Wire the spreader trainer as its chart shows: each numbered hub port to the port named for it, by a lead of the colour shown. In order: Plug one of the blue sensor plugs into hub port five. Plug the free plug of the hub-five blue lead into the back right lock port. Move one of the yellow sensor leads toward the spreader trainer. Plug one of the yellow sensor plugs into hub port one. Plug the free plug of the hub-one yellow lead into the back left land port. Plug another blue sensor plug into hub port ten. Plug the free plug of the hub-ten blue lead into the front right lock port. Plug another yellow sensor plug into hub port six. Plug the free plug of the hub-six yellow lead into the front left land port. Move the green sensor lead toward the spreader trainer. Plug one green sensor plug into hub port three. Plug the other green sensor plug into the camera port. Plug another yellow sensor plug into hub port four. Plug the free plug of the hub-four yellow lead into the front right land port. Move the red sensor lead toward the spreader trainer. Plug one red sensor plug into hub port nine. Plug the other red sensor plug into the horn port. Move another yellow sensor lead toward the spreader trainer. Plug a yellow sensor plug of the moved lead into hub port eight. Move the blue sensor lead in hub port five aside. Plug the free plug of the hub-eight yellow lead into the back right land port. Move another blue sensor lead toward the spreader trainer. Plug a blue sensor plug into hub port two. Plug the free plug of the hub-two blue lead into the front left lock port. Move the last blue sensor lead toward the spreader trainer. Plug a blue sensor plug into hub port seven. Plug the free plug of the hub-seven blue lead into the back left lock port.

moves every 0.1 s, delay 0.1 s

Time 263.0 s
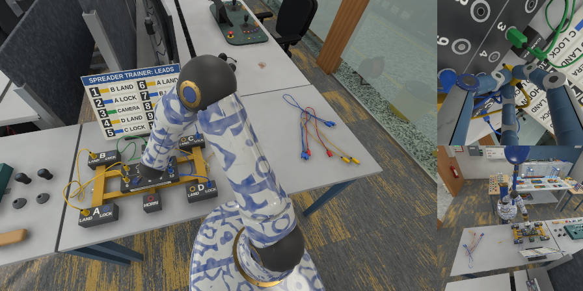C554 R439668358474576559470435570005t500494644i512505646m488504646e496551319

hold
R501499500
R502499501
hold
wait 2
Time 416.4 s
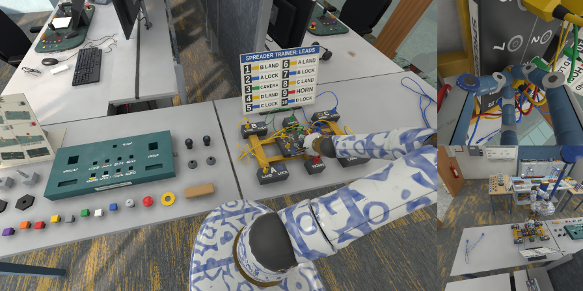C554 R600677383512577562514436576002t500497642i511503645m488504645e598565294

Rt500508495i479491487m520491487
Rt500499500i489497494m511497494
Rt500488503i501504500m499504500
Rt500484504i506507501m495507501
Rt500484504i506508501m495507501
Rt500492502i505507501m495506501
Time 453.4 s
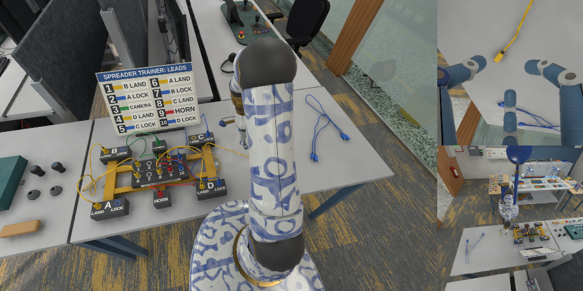C554 R533662377523596487535504594049t500460647i524514647m474515647e520547325

R502501498492483497500t500512500i495497500m505497500
R502501498492483497500t500512500i497498500m504497500
R502501498492484497500t500503499i496498499m505497498
R502502498491484497500t500510496i485491493m515491493
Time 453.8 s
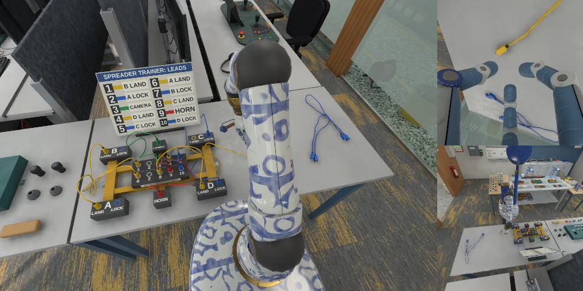C554 R535662376531593482511515598029t500475647i518510647m482510647e519549327

R502502498491484498500t500504500i499500500m501500500
R502502498490484498500t500506498i494497497m505497497
R503502498490484498500t500512496i488493493m512493493
R502502498490484498500t500498501i504502502m496502502
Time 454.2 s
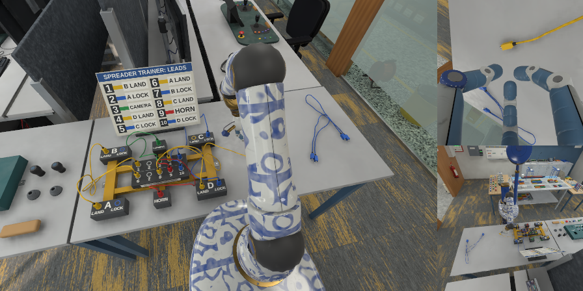C554 R536663375539589478488529595013t500482644i511506644m489506644e518551330

R502503498490485498500t500496503i509505504m491505504
R502503498489485499500m490507505
R502503498488485499500
R503503498489485499500
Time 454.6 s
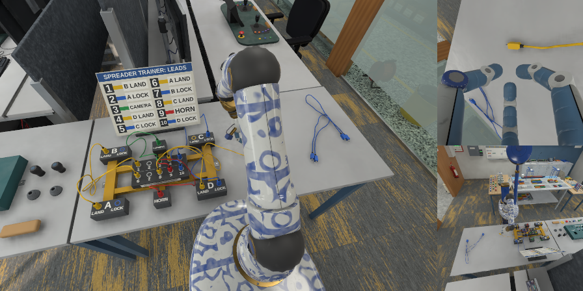C554 R537664374547585474467544584022t500480646i516509646m484509646e517554333

R502504498489486499500
R502505498488486499500
R502505498487486499500
R502506498487486500500
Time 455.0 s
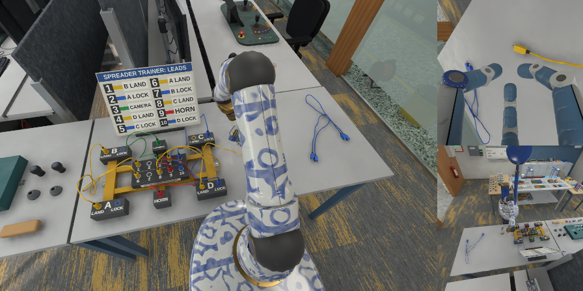C554 R538666373554579470452558566023t500480647i517510646m483510647e516558336

R502507498487487500500
R503509498487487500500
R502513498488488500500
R501520498492492500500
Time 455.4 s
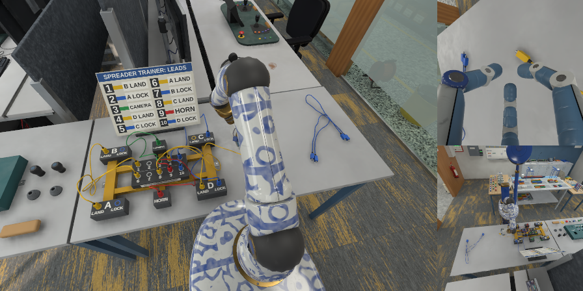C554 R539669373560573466441569542023t500480647i517510646m483510647e515563339

R501527499496496500500
R501528500498498500500
R500525500
R500515499
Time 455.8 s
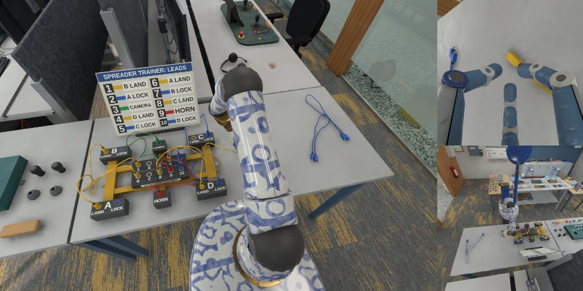C554 R540680372562570465439571534023t500480647i517510646m483510647e513572344

hold
hold
hold
hold
R500500500
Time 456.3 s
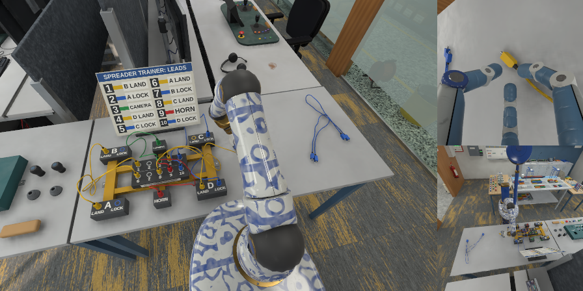C554 R540683372562570465438571534023t500480647i517510646m483510647e513574346

R504502498
R511504495
R516507493501499500500
R516509493
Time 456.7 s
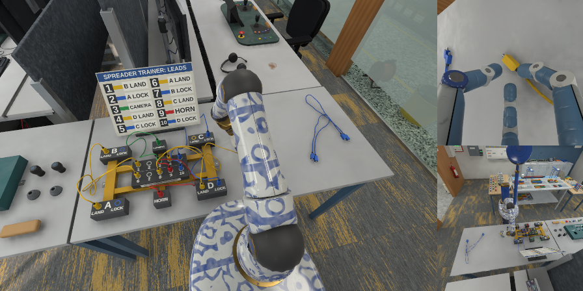C554 R543684371562570466438571534023t500480647i517510646m483510647e514574346

R513510494
R509510496
R506510497e506506504
R503510498e505506504
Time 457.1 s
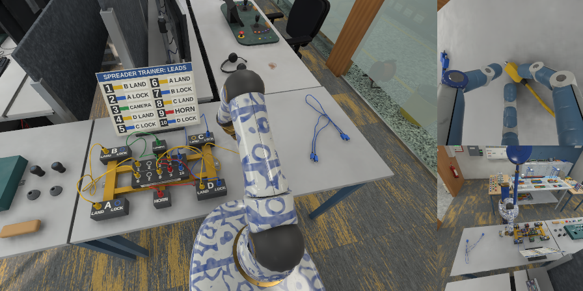C554 R548688369562571466438571534023t500480647i517510646m483510647e515575347

R501507499e501504502
R500504499
R501503499i501504502m499504501
Rm499505501
Ri502506503m499506502
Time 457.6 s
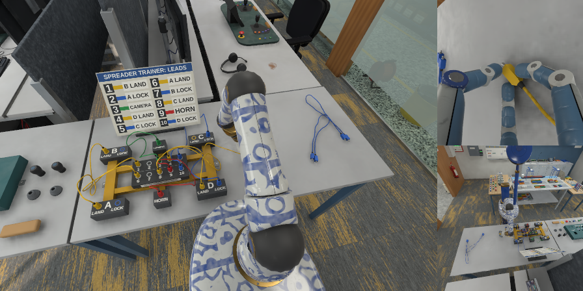C554 R548690368562571467438571534021t500480647i516506645m484506646e516577348

Rm499507502
Ri502507503
Rt500503500i499503502m502504502
Rt500505500i496501501m504501501
Rt500505500i496500501
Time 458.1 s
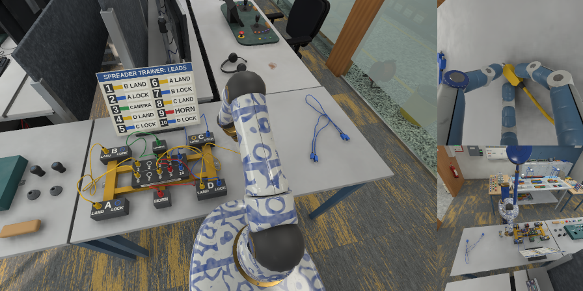C554 R548690368562571467438571534019t500481647i515506646m484506646e517577348

Rt500505500i495500500m505500500
Rt500505500i500503501m500503501
Rt500505500
Rt500503500
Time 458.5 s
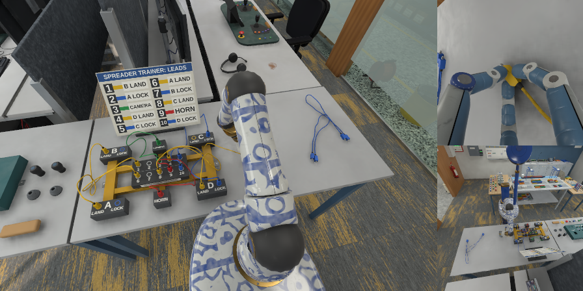C554 R548690368562571467438571534011t500488647i513504646m487504646e516577348

Rt500504498i493499498m507499498
Rt500507495i487496494m512496494
Rt500511493i483493491m516493491
R500500500t500510494i484494491
R500492500m516495492
R500484500t500507497
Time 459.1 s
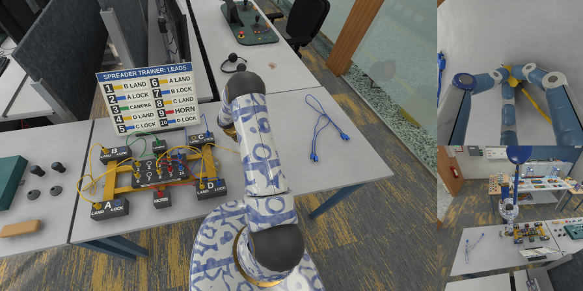C554 R548690368562571467438571534007t500491645i511503646m488504645e516577348

R500480500t500505498i484494491
R500479500m516494491
R500481500m517494491
R500484500i483495491
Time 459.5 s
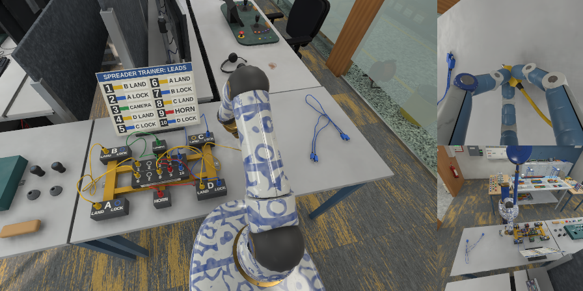C554 R548683368562571467438571534006t500493644i511503646m488504646e517571345

R500490500m517495491
hold
Rt500504498i483495490
hold
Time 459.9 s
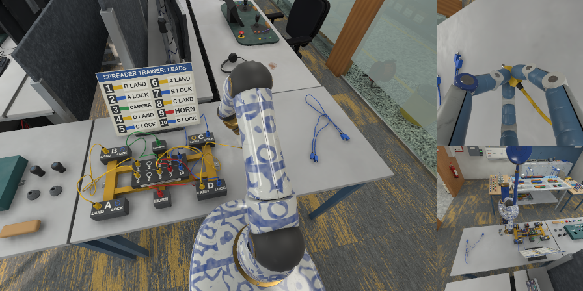C554 R548678368562571467438571534006t500493644i511504646m488504646e518568343

R499498501501500501500i482495490
R495491502504501503500m517496491
R491483502507502505500i483496490
R486475503511503507500i483496491
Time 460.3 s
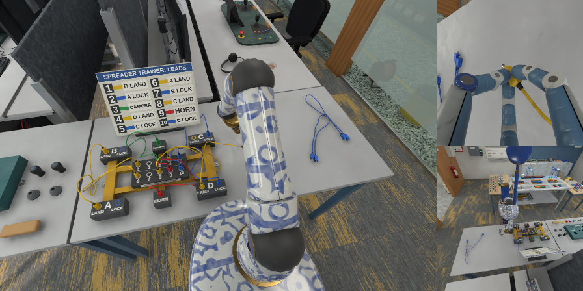C554 R547676369560574469436567538006t500493644i511504646m488504646e518566341

R483469505513503509500
R481467505514504510500
R480467506514505510500t500503499m517496491
R479470507513505511500
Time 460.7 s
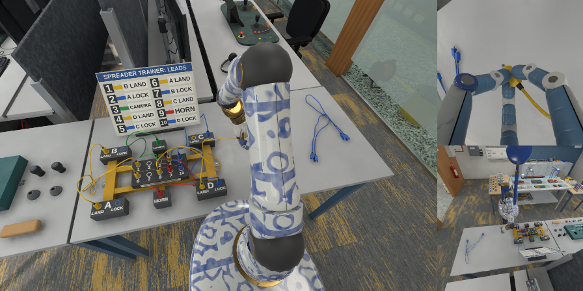C554 R539663371548586482431549553006t500493644i511504646m488504646e521551330

R476473507513505511500i482496491
R474476507512506511500i482497490
R472479508512506512500m518497491
R470482509512505512500
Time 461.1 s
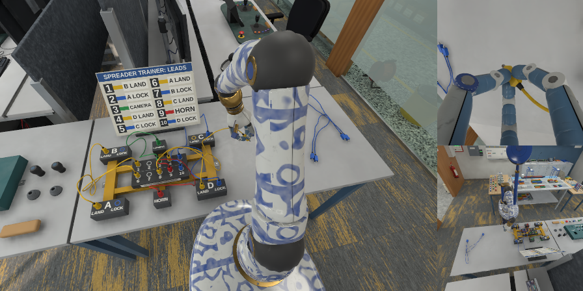C554 R528652375533594497430527566006t500493645i511504646m488504646e523541318

R468485510512506513500
R467487510512506513500t500502499
R467489510511506513500m518496490
R466492510511505513500
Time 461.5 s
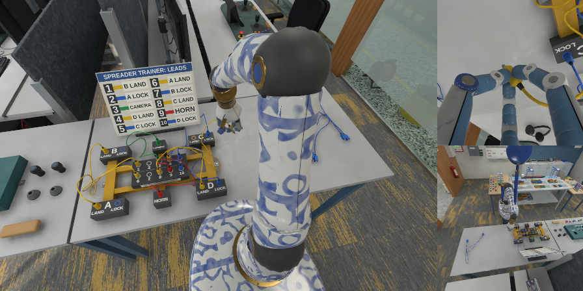C554 R513646379515598512433501574006t500493644i511505646m488505646e524537310

R466494510512505513500i481497490
R466494510512505513500t500501499
R465495510511505514500
R465496510511505514500
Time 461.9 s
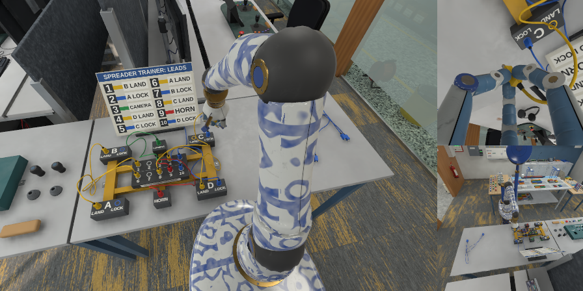C554 R498643384499596528441477577006t500493644i511505646m488505646e523535306

R465498511511505515500t500501500
R465502510511505515500
R467507510510504514500m519496490
R471517508510503513500
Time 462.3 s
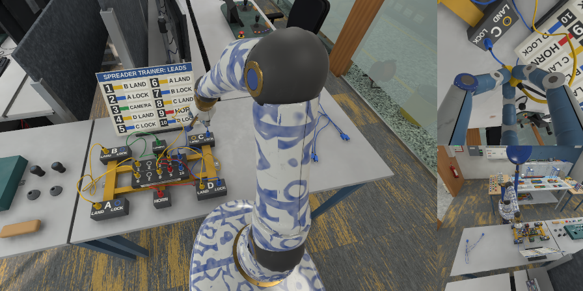C554 R482643389482588543454453576006t500492645i511505646m488505646e521535306

R477525507509503511500i481497489
R486531504507502508500
R493533501506501504500
R499535499504500502500
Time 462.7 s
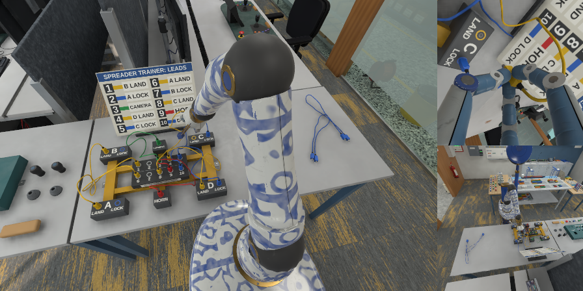C554 R473653392472580554465439571006t500492645i511505646m488505646e514539312

R500534499503500501500
R501530500502500501500i480497489
R501524500
R501514499m519497489
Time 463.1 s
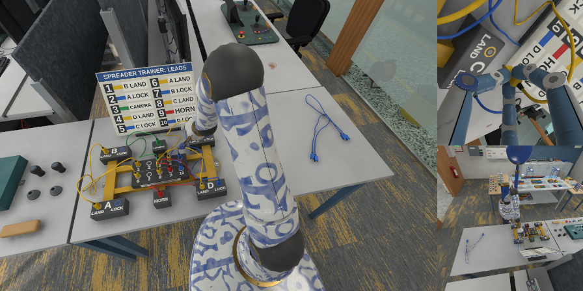C554 R473666392471577557466436569006t500492645i511505646m488505646e506546319

hold
hold
hold
R501504501
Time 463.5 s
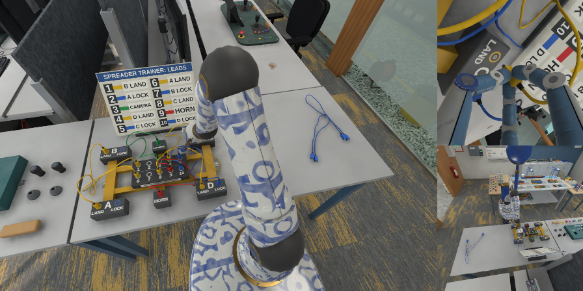C554 R473669392471577557466436569006t500493645i511505646m488505645e505548322

R501508501
R501509501499499500500
R501508500
R501508500
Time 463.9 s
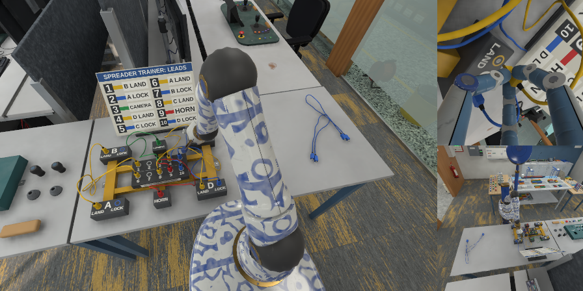C554 R473672392470577556465437569006t500493645i511505646m488505645e505550324

R501507500
R500506500
R501506500
hold
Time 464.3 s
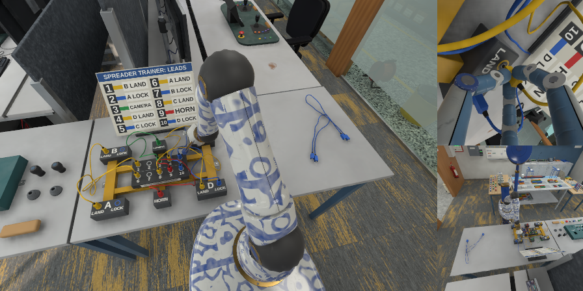C554 R473675392470577556465437569006t500493644i511505646m488506645e504552326

R500503500
hold
hold
hold
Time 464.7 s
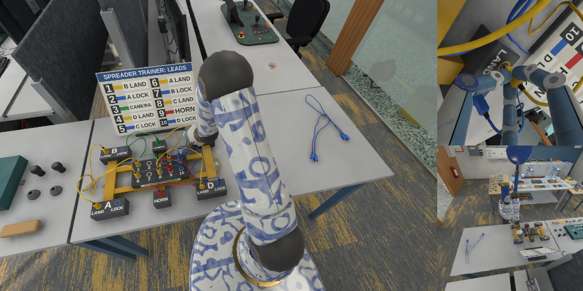C554 R473675392470577556465436569006t500494644i511506646m488506645e504553326

R500504500t500501500i476493486m524493486
R500506500t500506497i472490481m528490481
R500507500i471490480m529490481
R500508500i472491481m528491481
R500509501m527491482
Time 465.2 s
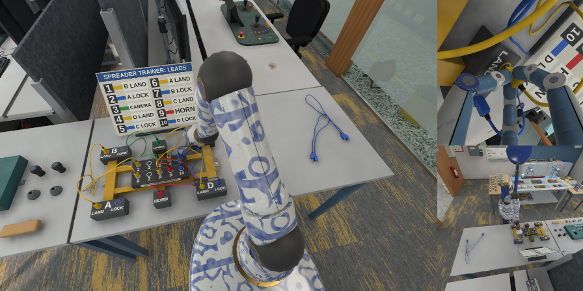C554 R473676392470577556465436569005t500495643i511506646m488506645e503553327

R500510501t500504498
hold
Rt500510493i477487484m523487485
hold
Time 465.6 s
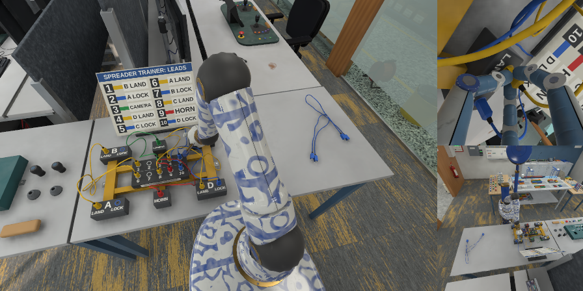C554 R473677393470577557465436569004t500495643i511506645m489507645e503554328

hold
R500503501
R500501501
R500499501
R500498501
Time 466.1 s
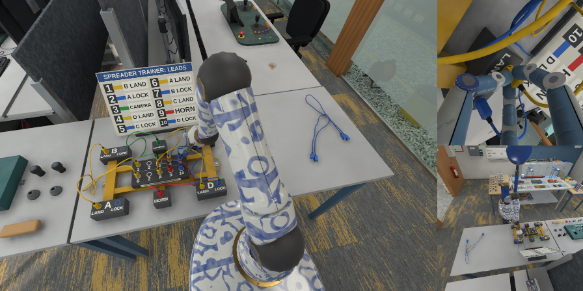C554 R474677392470577556465436569004t500495643i511504645m488505645e503554327

hold
Ri476491485m523491486
R500499500
hold
Rt500508495i481493489m518493489
Rt500503499i493498497m506498497
Rt500499500i501500500m499500500
Rt500499500i501501500m499501500
Rt500498500i501501500m499501500
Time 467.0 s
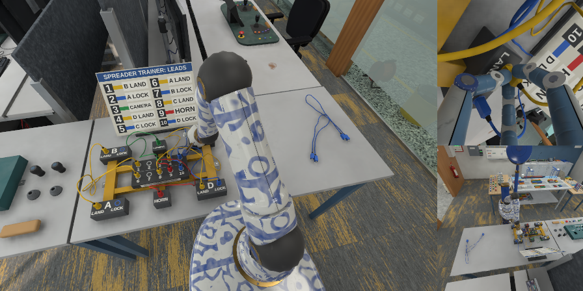C554 R474676392470577556465437569008t500493643i513504646m486505646e503553327

Rt500498499i501501499m499501499
Rt500493501i503503500m497503500
Rt500490502i504504500m496504500
Rt500491503i503504501m497504501
Rm499502501
